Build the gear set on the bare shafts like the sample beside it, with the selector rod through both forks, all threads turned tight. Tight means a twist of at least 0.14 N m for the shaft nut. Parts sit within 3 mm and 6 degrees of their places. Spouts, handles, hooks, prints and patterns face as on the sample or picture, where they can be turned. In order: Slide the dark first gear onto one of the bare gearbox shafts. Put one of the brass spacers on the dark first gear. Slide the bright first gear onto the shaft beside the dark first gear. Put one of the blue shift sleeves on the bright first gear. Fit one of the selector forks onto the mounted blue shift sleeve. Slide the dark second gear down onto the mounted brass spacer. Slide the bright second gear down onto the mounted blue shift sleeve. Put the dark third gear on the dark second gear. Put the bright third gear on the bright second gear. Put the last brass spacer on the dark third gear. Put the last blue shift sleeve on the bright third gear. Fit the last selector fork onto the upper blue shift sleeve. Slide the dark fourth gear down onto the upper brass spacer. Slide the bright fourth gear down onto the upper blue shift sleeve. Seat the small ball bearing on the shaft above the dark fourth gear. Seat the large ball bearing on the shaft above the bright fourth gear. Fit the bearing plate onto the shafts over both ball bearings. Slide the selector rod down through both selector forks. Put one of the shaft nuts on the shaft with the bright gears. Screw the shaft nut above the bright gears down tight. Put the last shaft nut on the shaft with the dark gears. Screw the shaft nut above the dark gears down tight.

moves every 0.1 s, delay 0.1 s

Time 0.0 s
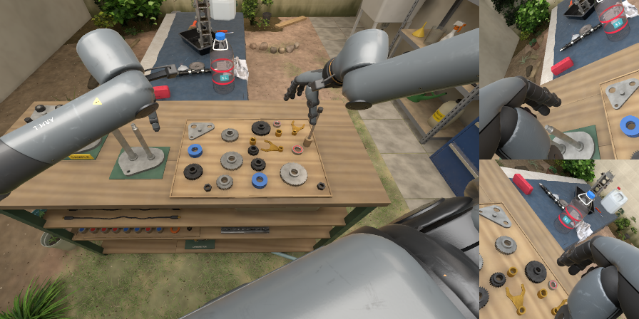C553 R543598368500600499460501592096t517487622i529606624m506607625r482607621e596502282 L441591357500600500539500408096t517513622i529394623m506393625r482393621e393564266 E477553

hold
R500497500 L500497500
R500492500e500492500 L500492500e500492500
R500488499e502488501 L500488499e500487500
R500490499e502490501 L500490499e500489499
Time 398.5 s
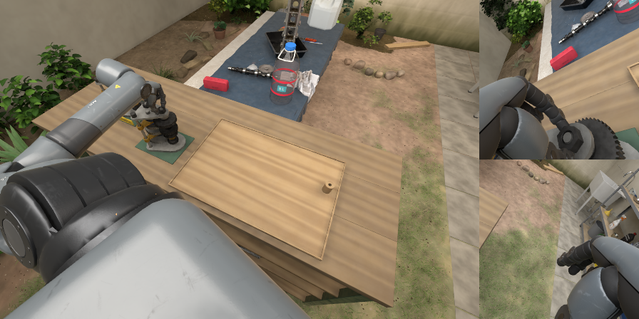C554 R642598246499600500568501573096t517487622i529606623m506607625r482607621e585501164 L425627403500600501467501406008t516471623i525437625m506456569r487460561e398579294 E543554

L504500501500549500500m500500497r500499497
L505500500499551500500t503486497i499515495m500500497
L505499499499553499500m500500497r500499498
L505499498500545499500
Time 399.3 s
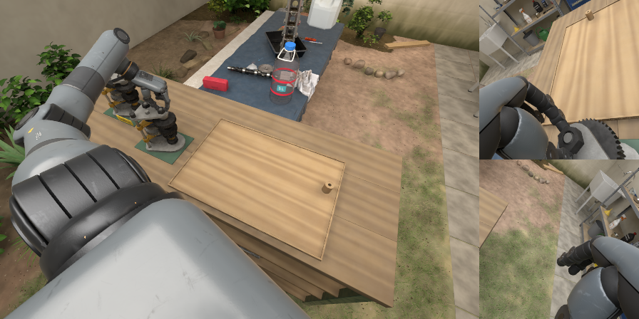C554 R642598245499600499568501573096t517487622i529606623m506607625r482607621e585501163 L427627404502600500400502495008t514472623i525438624m506456564r487458557e411573318 E543554

L498500498499484501500t501501500i500497500
L497501499500466501500t501502500i500497500
L496501499500452501500t501504500i500495500m500500502r500501501
L495500497500447501500t503505500m500500505r500501504
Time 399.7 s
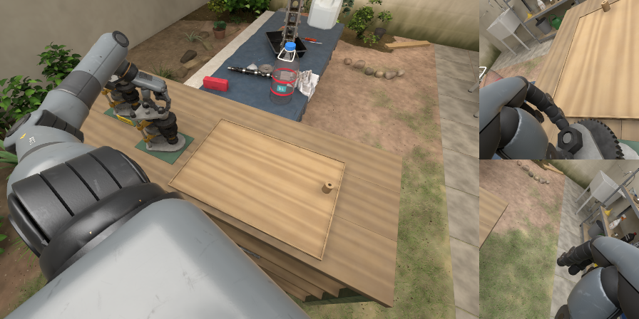C554 R642598245499600499568501573096t517487622i529606623m506607625r482607621e585501163 L427627404501600500404501472012t513474623i525434624m506456565r487459558e406575312 E543554

L496500497501448500500t504505500i500497500m500500506r500501506e480505457
L498499498502450500500t503503500m500500506r500500506e491515464
L499499499502452500500t501500500i500499500m500500505r500500504
L499499499502450500500
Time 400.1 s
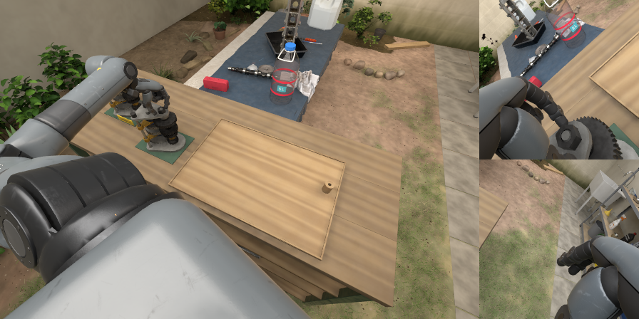C554 R642598246499600500568501573096t517487622i529606623m506607625r482607621e585501164 L425627403500600499451500413019t517479623i526430624m506456571r487460564e398579295 E543554

L500499498502449501500r500500501
L500499498502452501500t500495500i500504500m500500501r500500501
L500499498502460501500t500490500i499509500
L501499499501471501500t500497500i500502500
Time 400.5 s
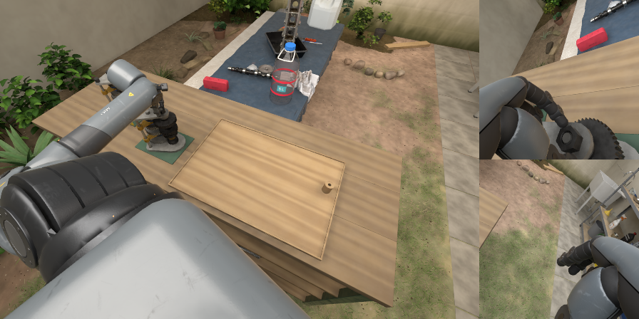C554 R642598246499600500568501573096t517487622i529606623m506607625r482607621e585501164 L424627402500600501530501405015t517476623i525432625m506456574r487460566e403590293 E543554

L501499500501483500500t501494499i500503499m500500498r500500498
L500499500501492500500i500503498m500500497r500500497
Lt502489498i499508498m500500497
L501499501501499500500t502489498m500500497r500500497
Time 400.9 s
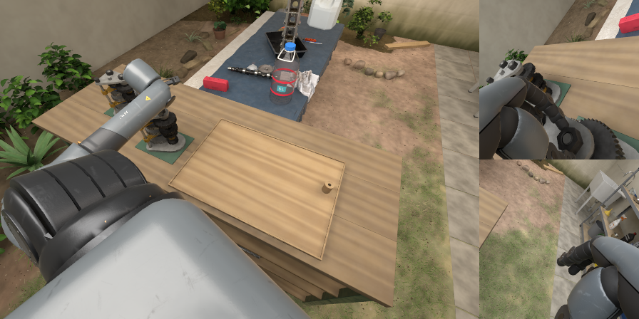C554 R642598246499600500568501573096t517487622i529606623m506607625r482607621e585501164 L424627402499600501550501414011t516474623i525435624m506456573r487460565e406592294 E543554

Lt502488498i499508499m500500497r500500497
Lt502488497i499508498m500500497
L501499502501504500500t503487497i499510497m500500497r500500497
L501499503501511500500t503485496i499512496m500500497
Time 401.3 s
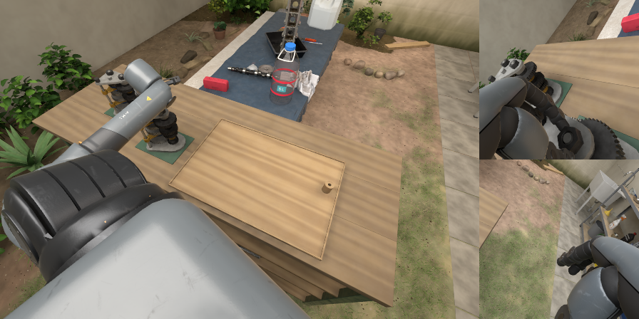C554 R642598246499600500568501573096t517487622i529606623m506607625r482607621e585501164 L424627402499600501551501414009t515472623i525437624m506456569r487460561e406592295 E543554

L501498504501523500500t504484496i499513496m500500497r500499498
L502498505500540499500t504483496m500500497r500499498
L502498505500550499500
L502499503501550499500
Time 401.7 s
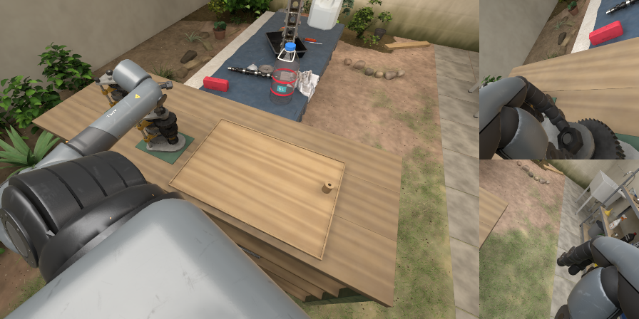C554 R642598246499600500568501573096t517487622i529606623m506607625r482607621e585501164 L425627403499600500517501401008t514472623i525438624m506456566r487459559e402587292 E543554

L503499503501548499500t505484496m500499499r500499499
L504499502500547499500
L505499501500548499500
L506499500500551499500
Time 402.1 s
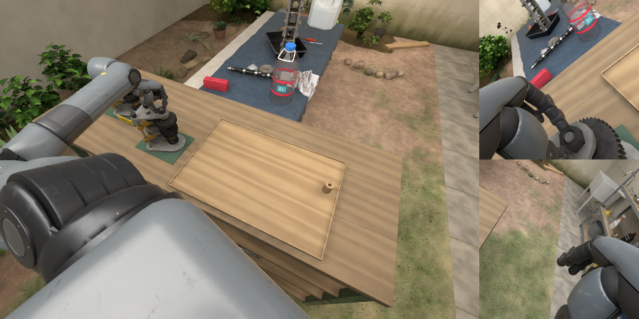C554 R642598246499600500568501573096t517487622i529606623m506607625r482607621e585501163 L425627404500600501446501416006t514469623i525438624m506456564r487458557e398577296 E543554

L506499499500553500500
L505499498500546500500
L504498498499535499500t505489497i499511496r500499499
L503498497499524500500t502495499i500505499
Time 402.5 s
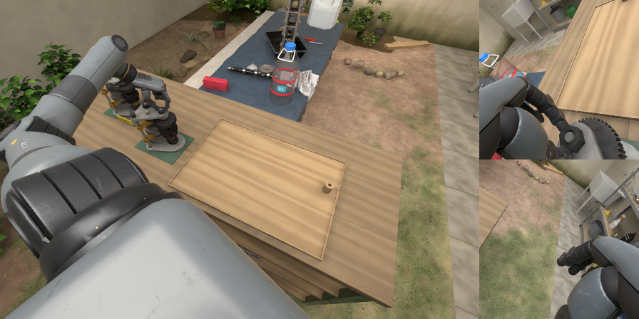C554 R642598245500600499568501573096t517487622i529606623m506607625r482607621e585501163 L427627404502600501402502481006t514469623i525438624m506455564r487458557e409574317 E543554

L502498497500512500500t500501500i500499500r500501500
L499499497500499501500i500498500r500501501
L498500497500487501500t500501500i500497500
L497501498500470501500t500501500i500498500
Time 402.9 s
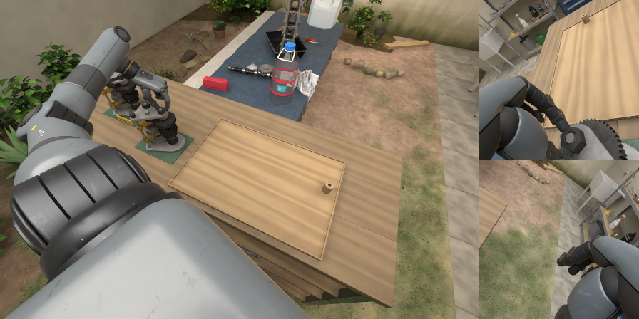C554 R642598245499600499568501573096t517487622i529606623m506607625r482607621e585501163 L427627404502600500400502495009t514471624i525437624m506455564r487458557e411573319 E543554

L496501499500454501500t501504500i500496500m500500501
L496500498500448500500t503507500i501495501m500501505r500501504
L497499498501448500500t504507500m500500506r500501505
L499499498501450500500t502503500i500497500m500500506r500501505e489512464
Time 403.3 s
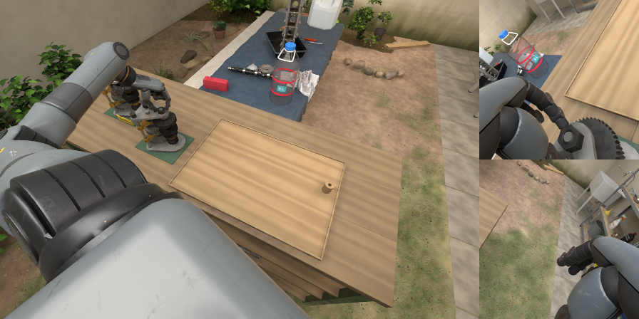C554 R642598246499600499568501573096t517487622i529606623m506607625r482607621e585501163 L426627404501600500420500440015t514476624i525432625m506456565r487458558e401575303 E543554

L500500498501451500500t501500500m500500506r500501505
L499500499502451500500r500501504e503521481
L499500498502449500500m500500503r500500503
L500499498502451500500t501495500i500503500m500500502r500500502
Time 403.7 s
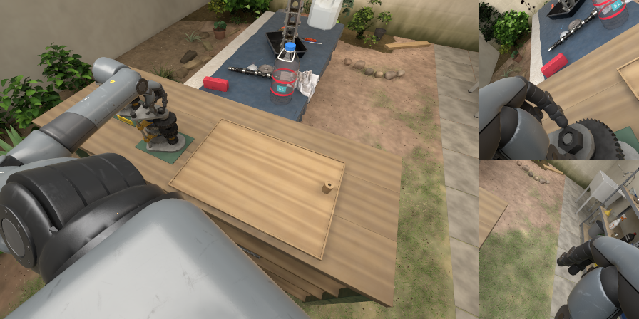C554 R642598246499600500568501573096t517487622i529606623m506607625r482607621e585501164 L425627403500600500483500401019t516478624i526430625m506456573r487460565e398582292 E543554

L501499498501459501500t500495500i499509500
L501499498501470501500t500498500i499506500
L501499499501481501500t501496499i500500499m500500499
Lt502491498i500502498m500500497r500500497
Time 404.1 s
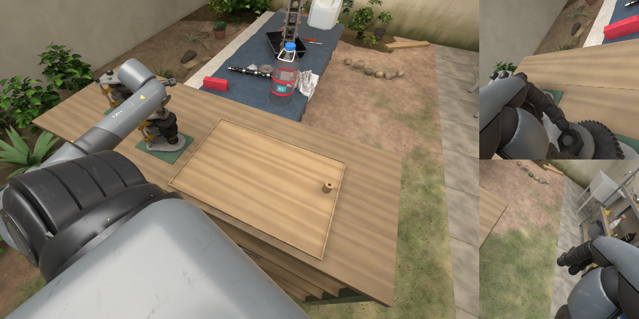C554 R642598246499600500568501573096t517487622i529606623m506607625r482607621e585501164 L424627402500600501543501410014t515476624i525436625m506456575r487460567e404590294 E543554

L501500501501505500500t502485497i499508497
L501499502501519500500t503485496i499510497m500500497r500500497
L501499503500537499500t503484496i499511497m500500497r500500497
L501499504500549499500m500500497r500500497e480472492
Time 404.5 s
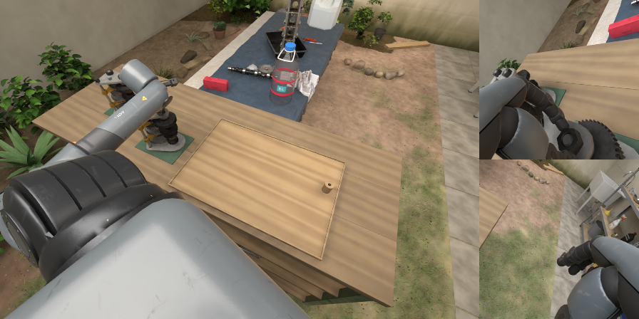C554 R642598246499600500568501573096t517487622i529606623m506607625r482607621e585501164 L425627402499600501530501405010t515473623i525436623m506456572r487460564e402588292 E543554

L501499504500550500500m500500497r500500497e483469501
L502499503500548500500t504486497i499511497m500500497r500500497e491475510
L504499502500547499500i499511497m500500497
L505500501500547499500i499512496m500500497r500499497
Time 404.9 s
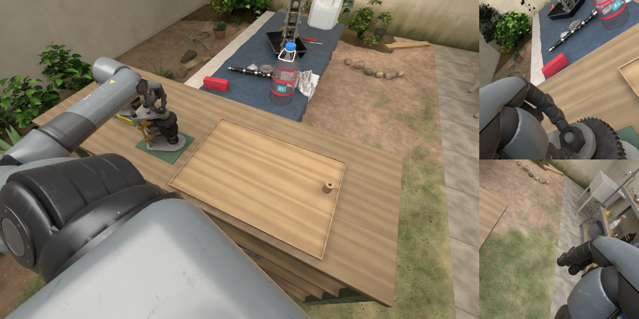C554 R642597246500600500568501573096t517487622i529606623m506607625r482607621e585501164 L425627404500600501464501407007t515470622i525438624m506456568r487460560e398578293 E543554

L505500501500550499500t503487497i499513496m500500497
L506500500499554499500
L506500498500549499500m500499498r500499499
L504499498500539499500
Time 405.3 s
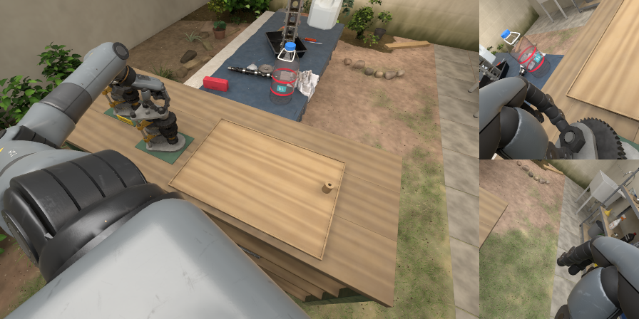C554 R642597246499600500568501573096t517487622i529606623m506607625r482607621e585501164 L426627404501600500410501456006t514470623i525438624m506456565r487459557e403575308 E543554

L502499497500525500500t502493499i499505499
L501499497500514501500t501500500i500499500m500501501r500501500
L499499497499501501500t500501500i500498500
L498500498499489500500t500501500i500498500
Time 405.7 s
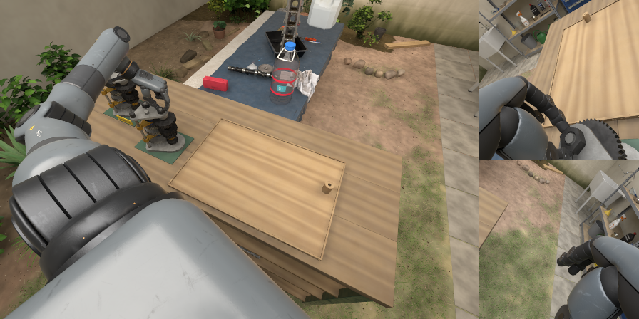C554 R642598245499600499568501573096t517487622i529606623m506607625r482607621e585501163 L427627404502600501400502497008t514471623i525438624m506455564r487458557e411573319 E543554

L497502498500473501500t500501500i500498500
L496502499500456501500t501503500i500497500
L496500499500449501500t501504500
L497499498501450500500t502503499
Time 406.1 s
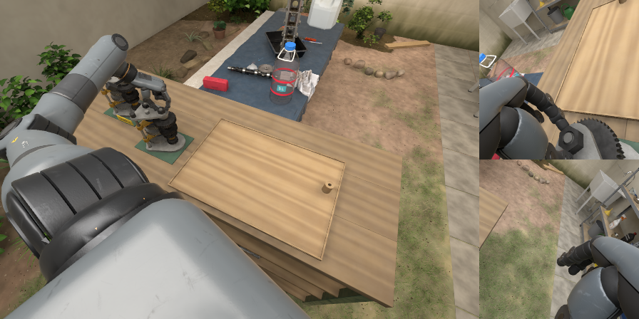C554 R642598245499600499568501573096t517487622i529606623m506607625r482607621e585501163 L426627404501600500408501460011t513474623i525435624m506456564r487459557e404575309 E543554

L498499498502451500500e485507462
L498499498502452500500e493514469
L499499498502453500500
L499499498502451500500t501501501i500498500m500500505r500501505
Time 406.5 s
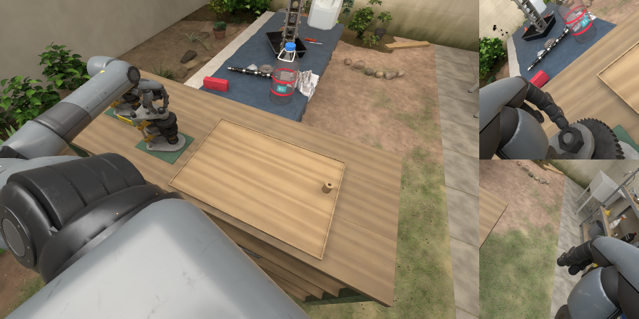C554 R642598246499600500568501573096t517487622i529606623m506607625r482607621e585501164 L425627403500600500467500405015t515477622i525433624m506456564r487459557e397579292 E543554

L500499498501450500500m500500506
L501499498501456500500m500500505r500500505
L501499498502465501500t501500500i500499500m500500504r500500504
L500499499501476501500t501500500i500499500m500500504r500500504
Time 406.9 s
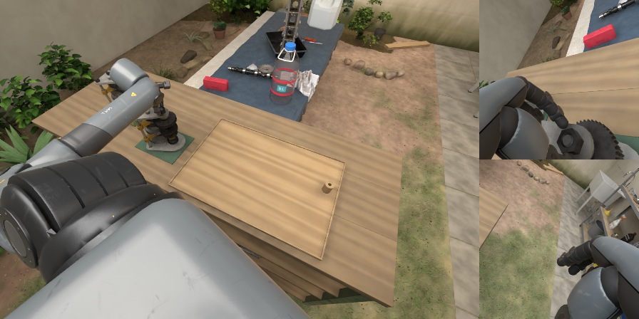C554 R642597246499600500568501573096t517487622i529606623m506607625r482607621e585501164 L425627403500600501528501404017t515478623i526431624m506456570r487460562e401587293 E543554

L500499499501487500500m500500503
L500499499501494500500
L500499500t502499500
hold
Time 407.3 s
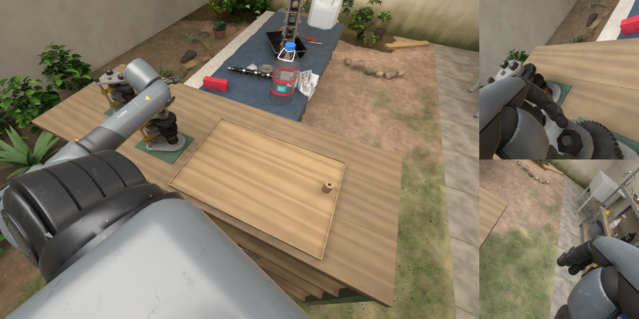C554 R642597246499600500568501573096t517487622i529606623m506607625r482607621e585501164 L425627402500600502551502414018t516478623i526430624m506456574r487460566e404590295 E543554

hold
L501499501500511500500
L500499501500520500500t501500500m500500501r500500501
L499500500500514500500i500506500
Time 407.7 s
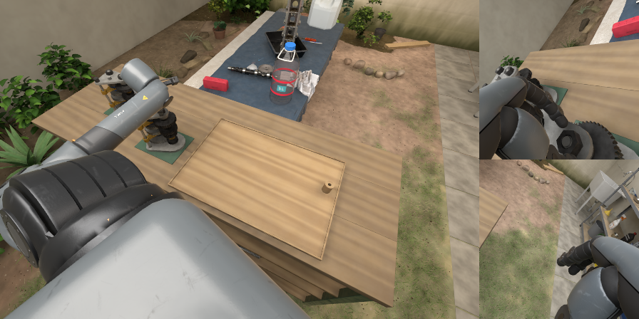C554 R642598246499600500568501573096t517487622i529606623m506607625r482607621e585501164 L425627402500600502541502409019t517479623i526430624m506456574r487460566e403589294 E543554

Li499510500
Li499507501
Lt501487498i500507498m500500499r500500499
Lt502472492i498520491m500500497r500500497
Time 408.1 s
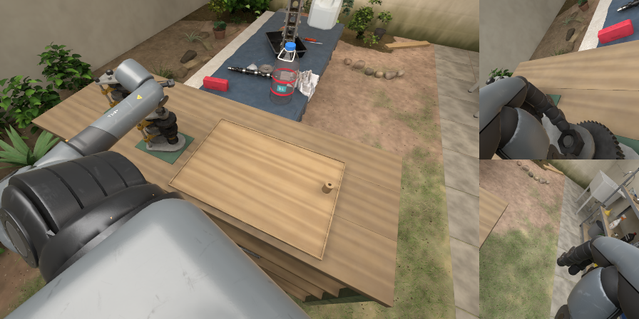C554 R642598246499600499568501573096t517487622i529606623m506607625r482607621e585501164 L425627402500600502533502406015t517479623i525437625m506456574r487460566e402588292 E543554

Lt504458483i497533480
L500499500t506457481i497536478m500500497r500500497
Lt509458480i497538476m500500497r500500497
Lt512462482i497536478m500500497r500500497
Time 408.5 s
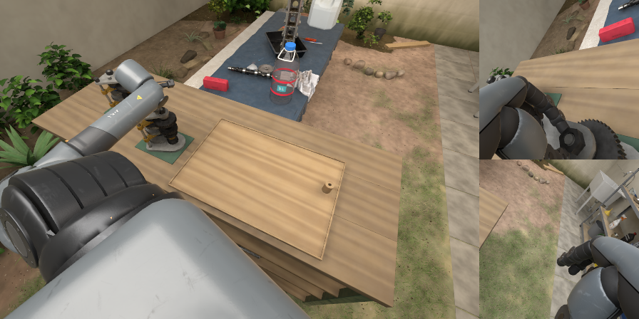C554 R642597246499600500568501573096t517487622i529606623m506607625r482607621e585501163 L423627402499600502534502406000t511461619i524443622m506456571r487460563e403588292 E543554

Lt506484492i498530481m500500497r500500497
R504502496 L508497496m500500497r500500497
R504502495 Lt502520510i501488505m500501500r500500499
Lt503510506i500501500m500501505r500500506
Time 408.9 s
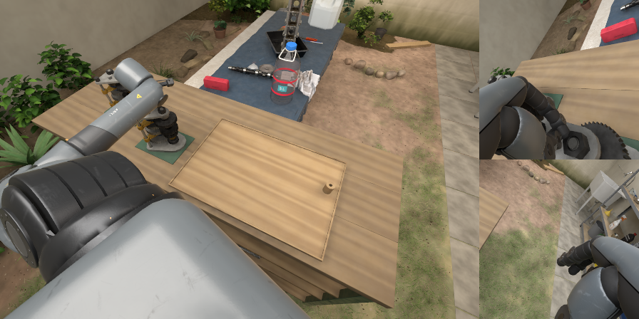C554 R642597245500600499568501573096t517487622i529606623m506607625r482607621e585501163 L424627403499600502534502406000t514448616i524446622m506456568r487460559e403588292 E543554

Lt504497500i499514494m500500503r500499504
L506502497t505494497i498519490m500499498r500498500
Lt505497499i499515493m500500497r500500497
L502499500500500500500t504498500i499513494m500500497r500500497
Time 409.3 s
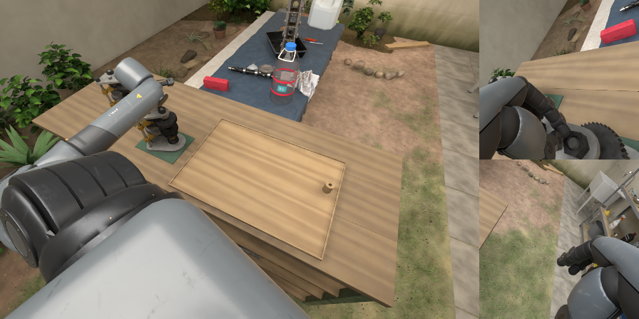C554 R642597245500600499568501573096t517487622i529606623m506607625r482607621e586501163 L424626403499600502534503406000t514448617i524445622m506456570r487459562e403588293 E543554

Li499512495m500500497r500500497
hold
Lt504499500i499509496m500500497r500499498
R500500500 L501501498t504504502i500505498
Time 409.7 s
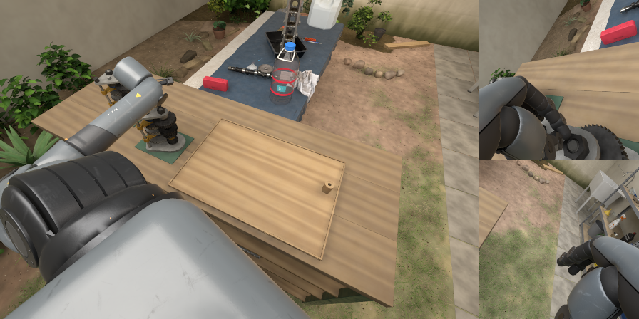C554 R642598245499600500568501573096t517487622i529606623m506607625r482607621e585501164 L423625403499600503534503406000t514449618i524447622m506455567r487459559e402588293 E543554

R500500501 Lt504506503i500502500m500500499
R500500502 L499501499t503512504i500496501m500500502r500500503
L499499498t502522505i501488502m500500506r500502506
L500497498t502527505i502484502m500500506r500502507
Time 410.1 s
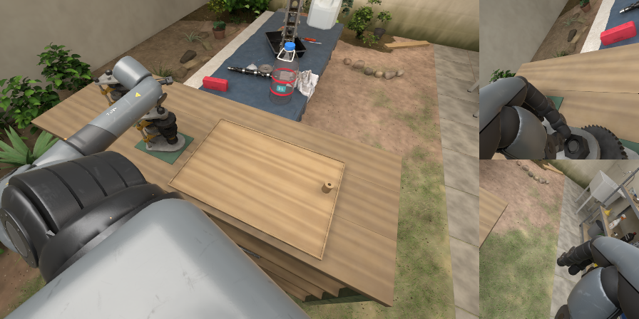C554 R642598246499600500568501573096t517487622i529606623m506607625r482607621e585501163 L423625403499600503534503406000t515451618i524445623m506456566r487458559e402587293 E543554

L501498498t501526504m500500506r500500506
L500499499t501520502m500500505r500500504
L501499500500502500500t500510501r500500502
L503500499499507500500t500501500i500499500
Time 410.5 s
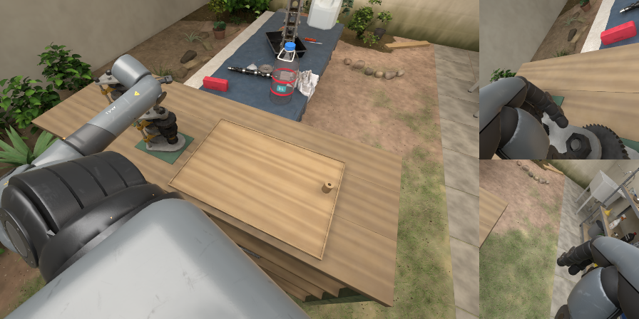C554 R642598246499600500568501573096t517487622i529606623m506607625r482607621e585501164 L423624403499600503534503406021t517481624i526430625m506456574r487460567e402587293 E543554

R500500499 L504500497499513500500t500496500
L502500498499515500500
R500500498 L501500500500516499500
L501500501500516499500
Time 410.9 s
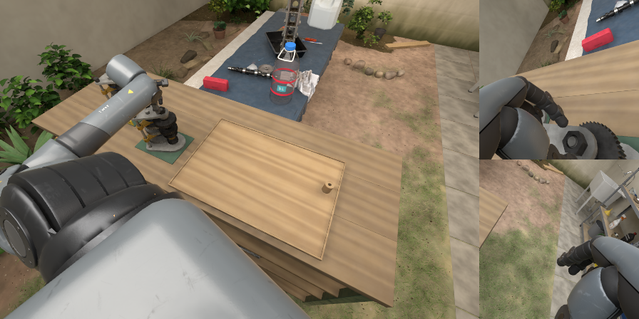C554 R642598245499600500568501573096t517487622i529606623m506607625r482607621e585501164 L425624402500600501515501401020t517479624i526429625m506456575r487460567e400585291 E543554

L500501501500515500500
L500502501500514500500
L500503501500512500500
L500505500500507500500
